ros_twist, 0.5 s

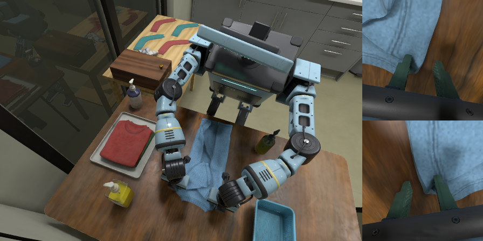R 665 -88 20, 0 4 -100, -6 100 4, 36. L 662 108 24, 1 -5 -100, -6 100 -5, 36. Base. Camera 874 3 871, -53 -22 -82, -43 90 4

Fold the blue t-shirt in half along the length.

right_twist: {linear: {x: 0.000, y: 0.000, z: -0.004}, angular: {x: 0.00, y: 0.00, z: 0.00}}
right_gripper: {position: 0.036}
left_twist: {linear: {x: 0.000, y: 0.000, z: -0.005}, angular: {x: 0.00, y: 0.00, z: 0.00}}
left_gripper: {position: 0.036}
cmd_vel: {linear: {x: 0.000, y: 0.000}, angular: {z: 0.000}}
